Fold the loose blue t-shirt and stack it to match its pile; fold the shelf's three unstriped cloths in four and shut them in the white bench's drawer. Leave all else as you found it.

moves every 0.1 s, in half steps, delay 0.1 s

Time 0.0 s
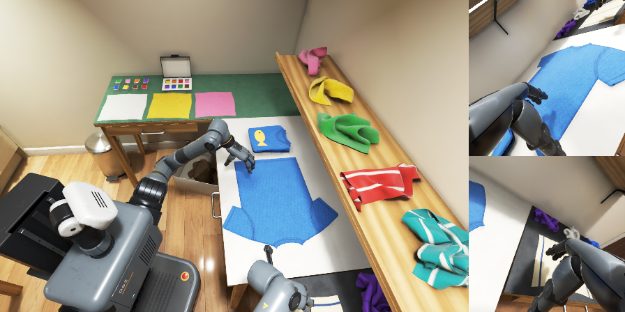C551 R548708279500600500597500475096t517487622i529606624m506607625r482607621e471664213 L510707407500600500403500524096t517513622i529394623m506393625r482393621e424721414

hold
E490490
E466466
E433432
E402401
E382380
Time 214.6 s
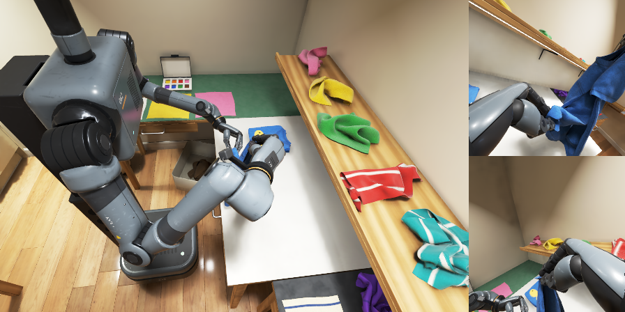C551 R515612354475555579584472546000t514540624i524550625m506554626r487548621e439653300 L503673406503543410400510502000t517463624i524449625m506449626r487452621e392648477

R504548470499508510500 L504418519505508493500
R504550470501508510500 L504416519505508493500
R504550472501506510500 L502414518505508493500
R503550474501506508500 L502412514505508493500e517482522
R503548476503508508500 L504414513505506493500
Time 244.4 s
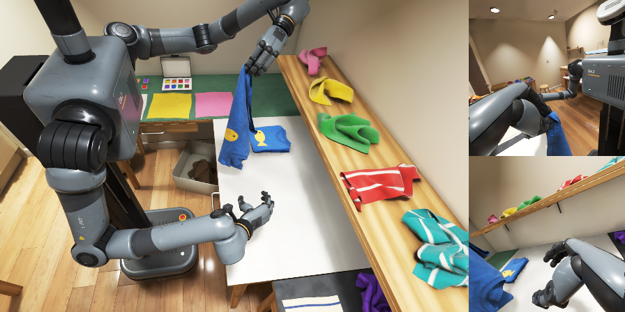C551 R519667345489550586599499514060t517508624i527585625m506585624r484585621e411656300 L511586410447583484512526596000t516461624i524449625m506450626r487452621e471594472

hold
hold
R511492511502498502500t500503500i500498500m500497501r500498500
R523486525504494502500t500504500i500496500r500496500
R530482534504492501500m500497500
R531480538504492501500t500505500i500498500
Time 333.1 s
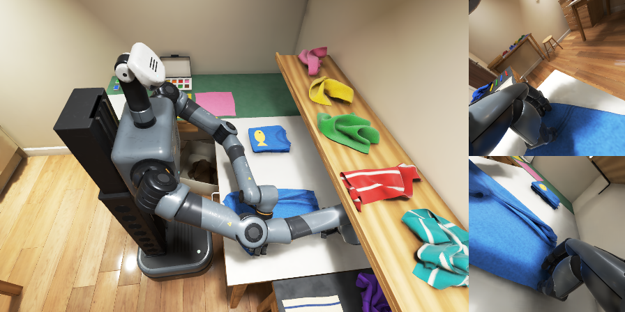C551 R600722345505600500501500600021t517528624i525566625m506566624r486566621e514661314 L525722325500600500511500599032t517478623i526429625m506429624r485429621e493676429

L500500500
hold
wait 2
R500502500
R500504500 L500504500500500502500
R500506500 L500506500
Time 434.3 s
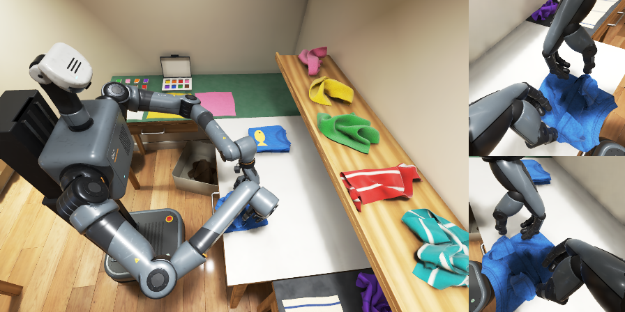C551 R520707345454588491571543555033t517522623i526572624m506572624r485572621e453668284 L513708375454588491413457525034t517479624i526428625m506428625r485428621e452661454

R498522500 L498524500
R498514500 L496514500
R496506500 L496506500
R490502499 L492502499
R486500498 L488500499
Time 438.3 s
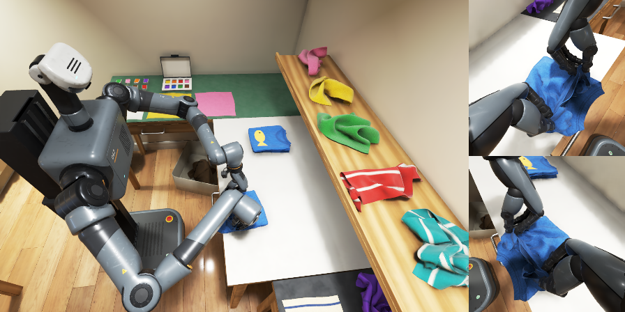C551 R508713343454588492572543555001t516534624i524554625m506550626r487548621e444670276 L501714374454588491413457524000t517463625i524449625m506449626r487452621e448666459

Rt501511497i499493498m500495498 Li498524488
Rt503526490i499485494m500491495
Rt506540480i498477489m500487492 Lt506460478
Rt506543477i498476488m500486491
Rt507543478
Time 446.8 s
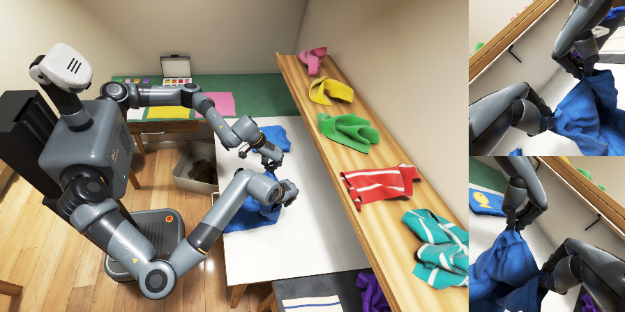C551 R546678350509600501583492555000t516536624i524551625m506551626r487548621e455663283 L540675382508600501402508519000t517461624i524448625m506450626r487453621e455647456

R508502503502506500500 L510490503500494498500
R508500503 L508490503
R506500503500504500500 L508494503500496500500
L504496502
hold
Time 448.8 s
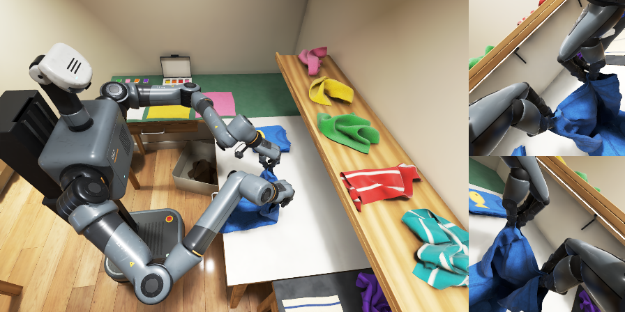C551 R542679350514599502585487552000t515536624i524551625m506551626r487548621e451665280 L536674382514599503402513516000t517461624i524448625m506450626r487453621e454648459

R468504494501498492500 L467508494501500494500
R467506494501498492500 L465508494501502492500e492506519
R465508494503498492500 L463510493503502492500
R463508493503500492500 L463510493503502492500
R463510491501500490500 L461512493501500492500
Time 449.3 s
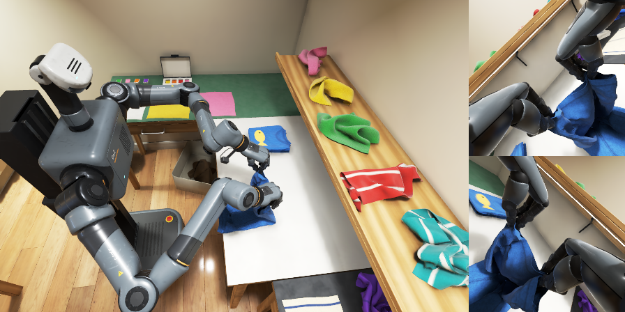C551 R532681348522598504583479552000t515536624i524551625m506551626r487548621e442668273 L527676380521598504404520518000t517461624i524448625m506450626r487453621e451651463

R463512491501498490500 L459516493501500490500
R459516493501500488500 L455520490503500488500
R457518493502500486500 L453524490504500486500
R455524490502500486500e439514474 L451528490504500486500
R455528488502500486500 L453532490502500486500
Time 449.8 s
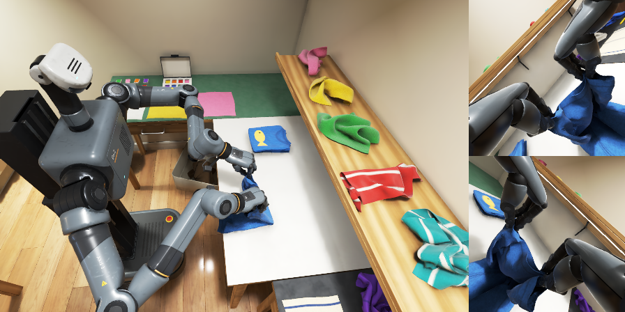C551 R521686346534594506579468552000t515536624i524551625m506551626r487548621e427672266 L514682378533594507407531518000t517461624i524448625m506450626r487453621e448657466

R457532491504500486500 L453534488502502486500e492520503
R459532491504500486500 L455536488504500486500e494518501
R461532491504500486500 L459536491502500486500
R465530490508502487500 L461538491498500486500
R467532490517504490500 L463538493488496484500
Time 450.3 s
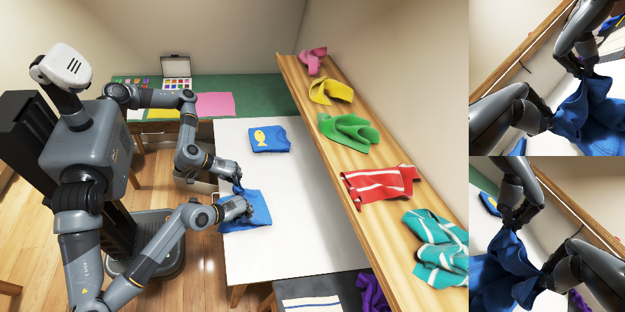C551 R511694343546588510574456550000t515536624i524551625m506551626r487548621e408680264 L503692375546589507412544518000t517461624i524448625m506450626r487453621e446664467

R471532490527504493500 L466536496478494485500
R473532489529506496500 L468538496474494485500
R475532489529506496500 L470538496474494485500e473538509
R475532489531506496500 L472538497474494485500e475534505
R477532489529506496500 L474536497474494485500
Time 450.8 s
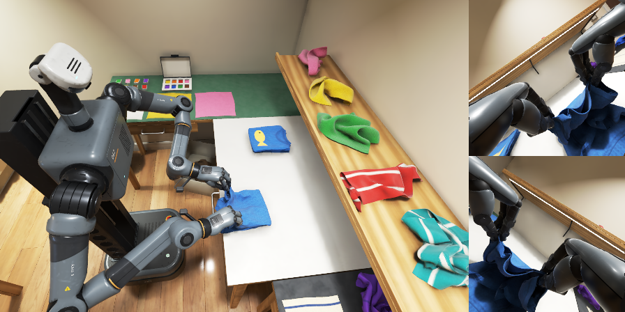C551 R503702341551580531574441532000t515536624i524551625m506551626r487548621e386690272 L495702373559580490420559501000t517461624i524448625m506450626r487453621e438675468

R481532492527506495500 L478536497475496487500
R483530492527506495500 L480534498477496487500
R485528494523504493500 L482532498482496486500
R487528494515502492500 L484528496488498486500
R488526497509498491500t507540479 L488526497495500489500
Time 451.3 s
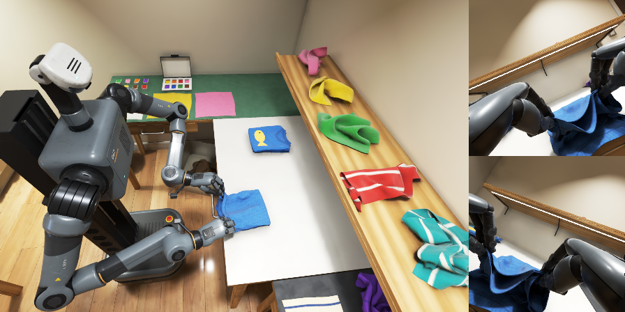C551 R499710339557569546571431514000t515536624i524551625m506551627r487548621e372695282 L490710372570568479428569486000t517460624i524448625m506450626r487453621e432684468

R490524497505498489500 L490524499499502490500e499504496
R492522497503498488500 L492522499499502490500
R492520499503498490500 L494520499499502490500
R492518499503498492500 L492518499501502490500
R494514497503498494500 L494514499501502492500
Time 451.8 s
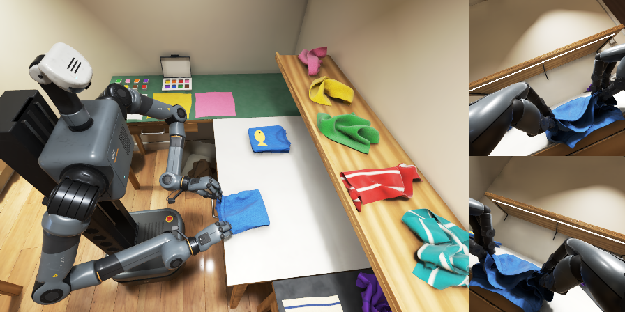C551 R497715339562561549564424513000t515536624i524551625m506551627r487548621e368696285 L488715371576561477436575487000t517460624i524448625m506450626r487453621e431686466

R496506500502500496500
L500502498
R500500500 L500500500
hold
hold
hold
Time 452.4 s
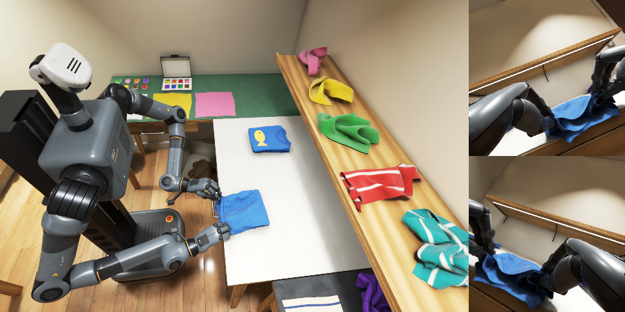C551 R496716338563559550563423512000t515536624i524551625m506551627r487548621e368696286 L487717371577560477437576488000t517460624i524448625m506450626r487453621e430686466

R496502500500500498500 L500502500500500496500
R494504497500500496500 L498504502501500494500
R491506495501500494500 L496506501501500494500
R489506495501498494500 L496506500501500492500
R491506495501498494500 L498506500501500494500
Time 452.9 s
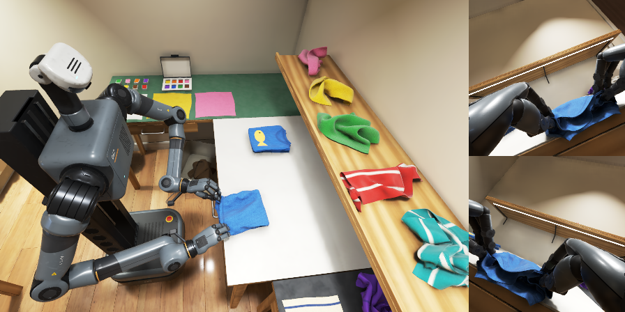C551 R494717337565557551560421512000t515536624i524551625m506551627r487548621e366696286 L487718371580556477441580488000t517460624i524448625m506450626r487453621e430687465

R492506497503500494500 L498504502501500494500
R496504500
hold
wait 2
R500498498t507537482i498479490m500487492r500501500 Lt505465482i498522489m500512493r500498500
Rt504521491i499492495m500497495r499507500 L500498500t502482491i499507497m500502496r499493500
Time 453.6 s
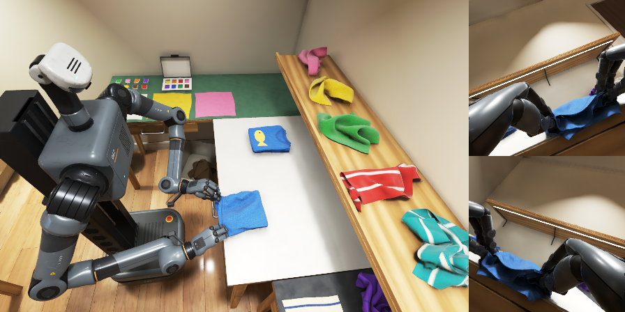C551 R494718337566555551558419511000t515536624i524551625m506551627r487548621e365696286 L487718371581554478443581489000t517460624i524448625m506450626r487453621e430687465

R498496500t502502498i501507499m500508497r499512500 Lt500502498i501494499m500490499r499488500
Rt502494499i501510499m500511498r499510500 L500496500t500510500i501491499m500487500r499486500
R500496500498500500500t502491500i501510499m500510499r499508500 Lt500511501i501489499m500488500
R500496500t501491501i501508500r499506500 L500496500m500494500
R500496500t500497501i500503501m500502501 Lt500503500i500497500m500499499
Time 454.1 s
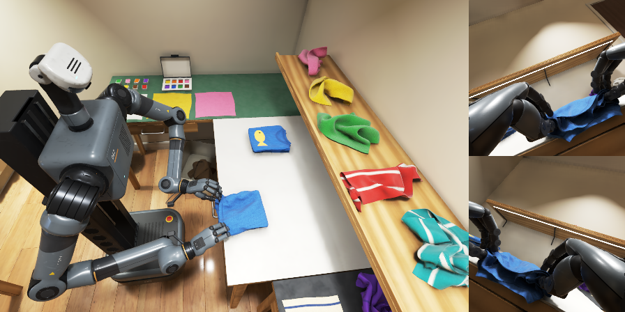C551 R493717337566555551558419512014t517532623i525562624m506563624r486560621e365695286 L487717371581554478443581489015t517468623i525438624m506436625r486438621e430687465

Rr500502500 L500498500m500501500
hold
Rm500499500
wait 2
R494498497t500495500i500504500m500505500r500505500 L496498501t500507500i501494500m500494500r499493500
R491498495t500490500i501510500m500511500r499510500 L490498503t500512501i501488501m500488500r499490500
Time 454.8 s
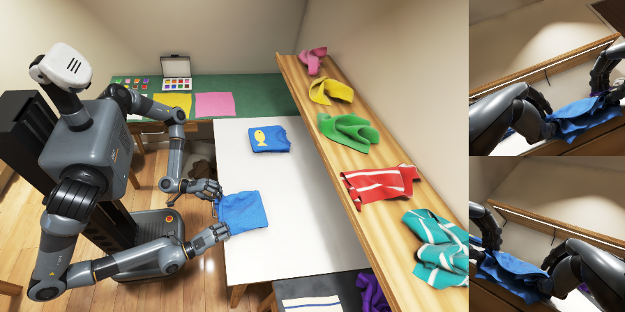C551 R493717337566555551558419512018t517529624i525564625m506564625r486564621e365695286 L486717371581554478443581489018t517471623i525436624m506436625r486436621e430687465

R489498493t500485500i501515500m500515500r499511500 L486498502500500502500t500516500i501484500m500484500r499485500
R487498492500500498500t500487500i501512500m500512500r499512500 L486498500i501489500r499489500
R485498494 L484498500r499493500e502498500
R485498494 L482498500
R484498496r500502500 L484498500
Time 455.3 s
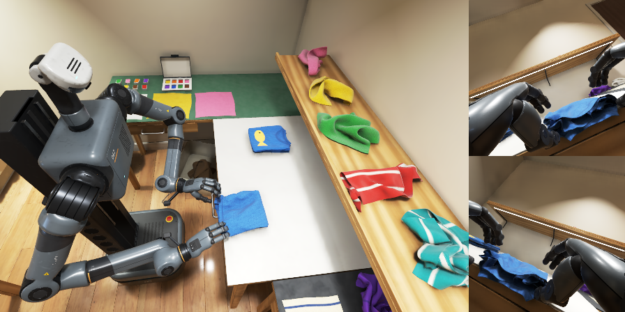C551 R489716335567554551557419512049t517514624i526579625m506580625r485579621e361693285 L482716372581555478442581488049t517486623i527421625m506420625r484420621e429687466

R482500496502500500500 L482500498
R482502496 L482502498
R482502498 L482502496500502500500
R482504500500498500500 L483502494
R484504500 L485504494
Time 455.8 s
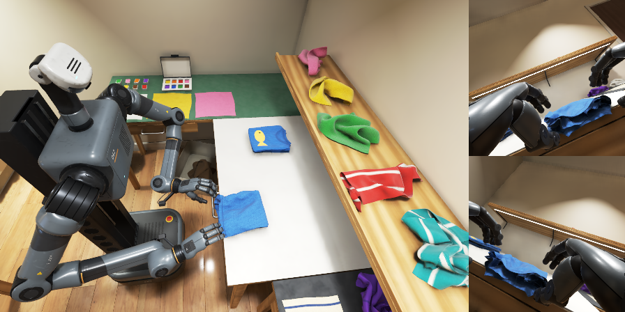C551 R484717334566554552557419511050t517513624i526579625m506580625r484580621e357690285 L477717371580555477442581489050t517487623i527420625m506420625r484420621e428689466

R484506498 L487506494
R486506500 L489506493500502500500
R488504500502498500500 L489506493
R490504501 L491504495
hold
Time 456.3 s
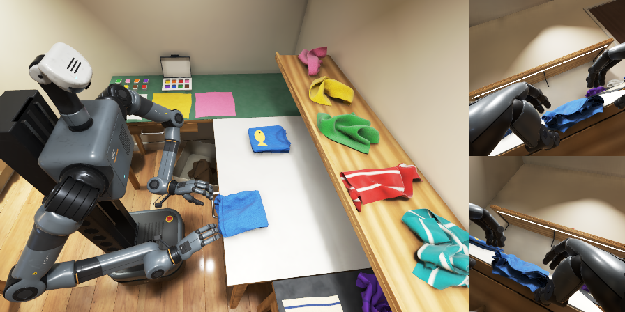C551 R481718334566554553557419511050t517513624i526579625m506580625r484580621e355688285 L474718369580555476442581489050t517487623i527420625m506420625r484420621e427690464

hold
L500502500
hold
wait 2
R500504502t500496500i501505500m500505500r500505500 L502502498t500505501i501495500m500495500r500495500
R500506504498500498500t500490500i501511500m500511500r499511500 L502504496500502498500t500511501i501489500m500490500r499489500
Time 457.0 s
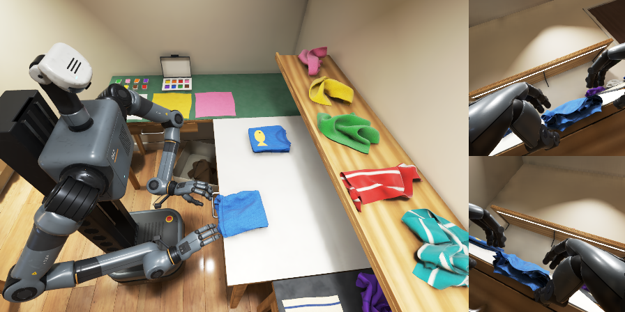C551 R481718334566554553557419511050t517513624i526579625m506580625r484580621e355688285 L474718369580555476442581490050t517487623i527420625m506420625r484420621e427691464

R501508504496498498500t500485500i501516500m500516500r499515500 L504506497502502496500t500515500i501485500m500485500r499484500
R502508502496498498500r499512500 L506508497504502497500i501488500
R504510502497500496500 L506510497504502499500
R505510505497500496500 L508510497504502499500i500498500e511494495
R507508505497498496500 L510508499504502497500
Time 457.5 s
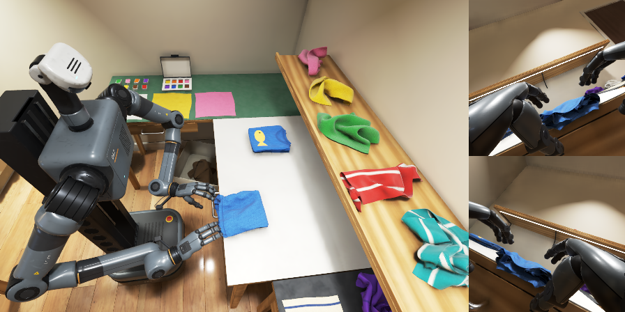C551 R481721335567553552554417514081t517498624i528596625m506596625r483596621e356690286 L476721368581554476444582493081t517502623i528404625m506404625r483404621e428690463

R507510505497498496500 L512508498504502497500
R507508505497498496500 L514508498504504497500
R509506505497498496500 L514506498504504497500
R511506505497498496500 L514506500504502497500
R513504506497498496500 L514504498504502497500
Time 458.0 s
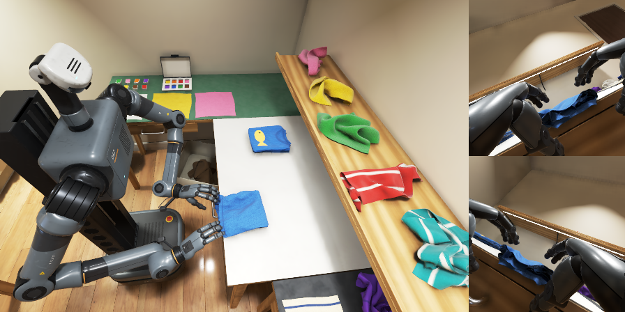C551 R484723336568552551550416518082t517497624i528596625m506596625r483596621e360692286 L479723367582552476446584498082t517502623i528404625m506404625r483404621e430689462

R514502504496498498500 L516502498
R514500504 L518500500502502498500
R516500504 L518498500
R520500504 L520498500500500502500
R520500504 L522500501
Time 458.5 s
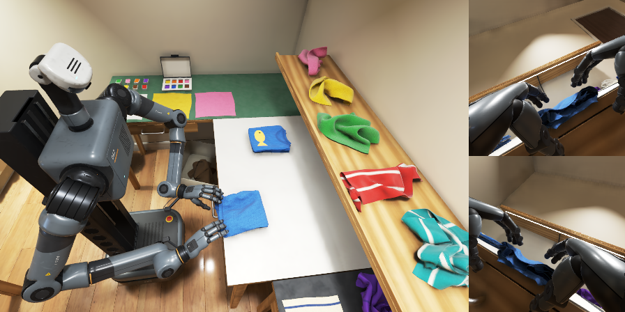C551 R488723337569551551549415520082t517497624i528596625m506596625r483596621e364694286 L484723367583551477448585501082t517502623i528404625m506404625r483404621e432687462

R520498504 L520500500
R520498504 L518500502
R520498502 L518500502e510490499
R518500502498500502500 L518500502
R514500502 L514498500
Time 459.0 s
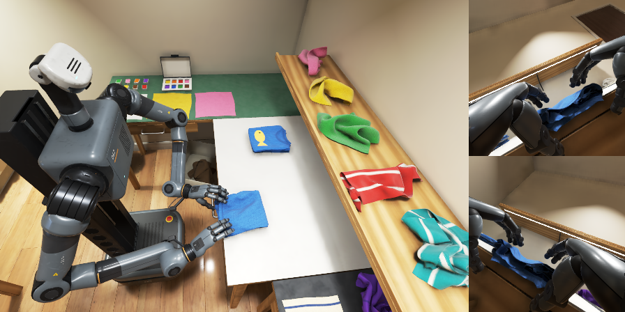C551 R493723338569552551549415520082t517497624i528596625m506596625r483596621e369697286 L490723367582551476447585501082t517502623i528404625m506404625r483404621e434686462

R508500501 L508498501
hold
L500500500
hold
hold
hold
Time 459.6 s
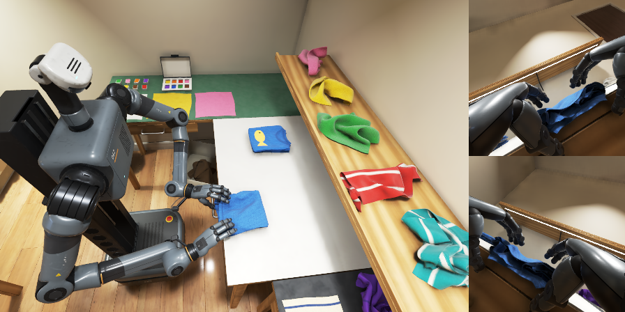C551 R495723339568553551550416521082t517497624i528596625m506596625r483596621e370697285 L491723367582552477447585501082t517502623i528404625m506404625r483404621e434686462

R500500502500500504500t500505500i500497500m500495500r500495500 L500502500501500506500t500493500i500505500m500505500r500505500
R500502502497502508500t500510500i499491500m500489500r501490500 L500504500503498510500t500488500i499511500m500511500r501510500
R500504502495502509500t500511500i499490500m500488500r501489500 L500504500503498510500t500488500i499511500m500512500r501511500
R500504502495502509500t500508500i499491500m500495500r500496500 L500502500503500510500t500495500i500504500m500505500r500504500
R500502502495502509500t500503500i500498500m500496500r500496500 L500504500503498510500r500505500
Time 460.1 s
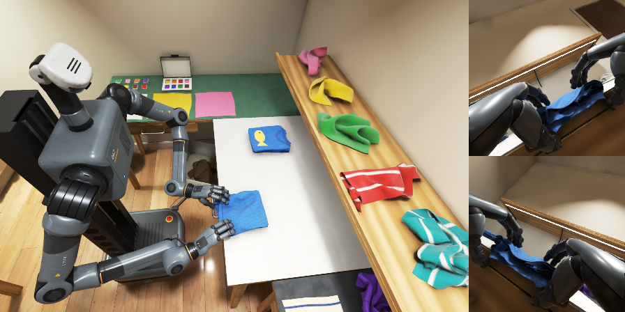C551 R495724339565558548555420523061t517508624i527586625m506585625r484586621e369697285 L491724367578558478440580502060t517491623i527415625m506415625r484414621e433685462

R500504500495500509500t500502500i500497500 L500504500503498510500t500492500i500504500m500502500r501506500
R502504500495500509500t500507500m500497500r501494500 L500504498500498512500t500499500i500502500m500502500r500502500
R502502502495502509500t500500499i500501500m500499500r500499500 L502504498500498512500t500494500i500503500r500504500
R500502502495502507500t500505499i500498499m500497499r500497500 L502504500503498510500t500503500r500499500
R500502502497502508500t500497500i500499500m500500499r500501500 L500502500503500508500t500502500
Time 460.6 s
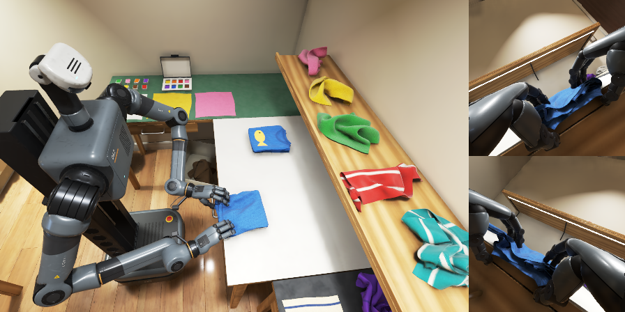C551 R495725339560566544562426526055t517512623i527584625m506583625r484582621e370696283 L491725367572567481432573502054t517487624i527417625m506416625r484418621e433686463

R500502502497500506500 L500500500501500506500
Rm500501500
Rt500499500
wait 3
Ri500500499 L500502500
R500504500 L500506500
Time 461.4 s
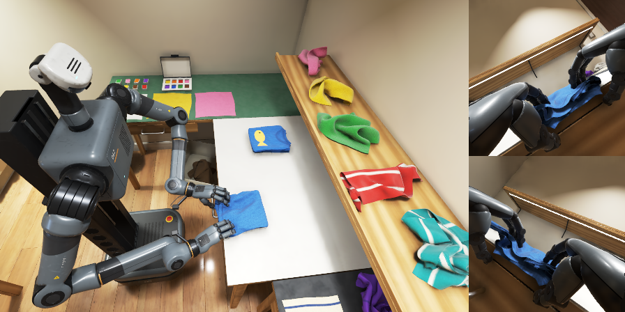C551 R495726339559568543564428527056t517510624i527583625m506583624r484583621e370695282 L491726367570569481430572502056t517489623i527417625m506416625r484417621e433685463

R500508500 L500508500
R500508500 L500508500
R500506500 L500508500
R500504500 L500506500
R500504500m500500501 L500504500m500501499r500500499
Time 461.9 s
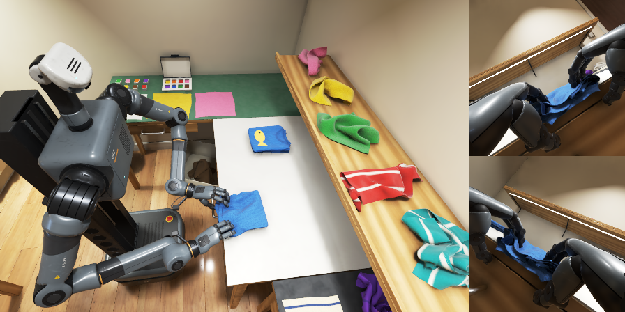C551 R495727339559568544564428527056t517510624i527583624m506584624r484583621e370696283 L491727367570569481430572502056t517489623i527417625m506416625r484417621e433686463

hold
R500502500 L500502500
Rm500499500 L500504500
R500504500 Lm500502500
hold
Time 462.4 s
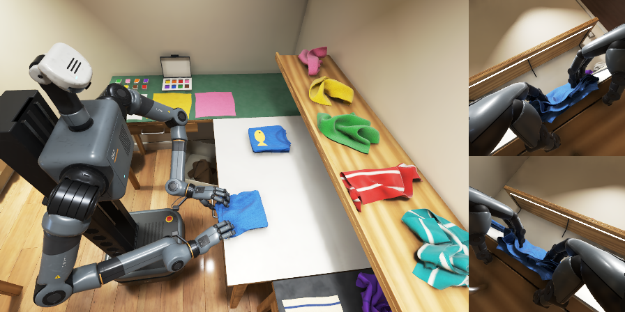C551 R495728339559568544564428527056t517510624i527583624m506584625r484583621e370696283 L491728367570569481430572502057t517489623i527417625m506416624r484416620e432686462

Li500500499r500501501
hold
Rm500499499
hold
Li500500501m500502501
R500500498502500498500t500504500i500495500m500495500r500496500 L498500500500500498500t500495500i500505501m500505501r500505500
R498500498505500495500t500510500i499490500m500490500r501490500 L496502500499500494500t500490500i499511500m500510500r501510500
R494502499505500491500t500512500i499489500m500488500r501489500 L494502499497500490500t500488500i499512500m500512500r501512500
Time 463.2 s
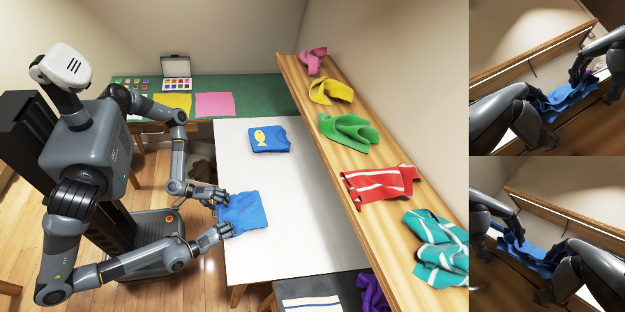C551 R495728339560566545562426525049t517514624i526579624m506580624r485579621e370696284 L491728367572567481432573502049t517486624i526421625m506419625r484419621e432687462

R492502499505500489500t500506500i500497500m500499500r500495500 L492504499498500488500t500493500i500503500m500504499r501507499
R492502497505500489500t500499500i500499500m500499500r500498500 L492504499498500488500t500502500i500501500r500502499
R494504497505500489500t500502500i500497500m500495500r500498500 L492504499498500488500t500499500i500503500r500505499
R494502499505500489500t501510498i499493499m500495499r500497500 L492502499498500488500t501489498i499509499m500506499r501508500
R494500499505500491500t500501500i500499500m500499500r500498500 L494502499498500488500t502473493i499516496m500511498
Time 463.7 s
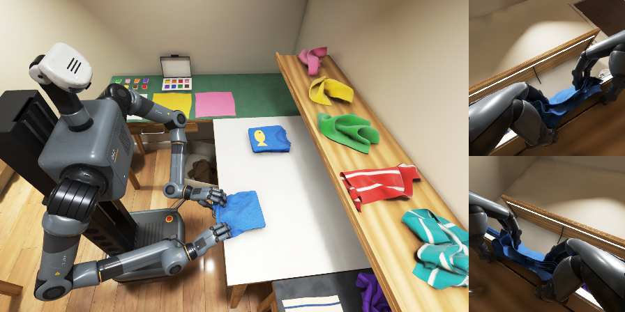C551 R493728339567556548554418521035t517522623i526573624m506575625r485572621e368698288 L489728367580557480442581500036t517478623i526429625m506423624r485426621e431689460

R494502499507500491500t500501500i500499500m500499499 L492502499498502488500t500499500i500501500m500503500r500503500
R494502499507500489500t501511498i499493499m500495499r500497500 L492504499498500488500t499505501i500499500r500503499
R494502499505500489500t500499500i500499500m500499500r500500499 L492506499498500488500t500499501i500505500m500503500r501506499
R494502497505500489500t500501500i500499500m500499500r500499500 L494502499498500486500t501486497i499510498m500506499
R494502497505500491500t500508498i500494499m500496499r500497500 L494500499497500490500t501489497i499508498m500505499
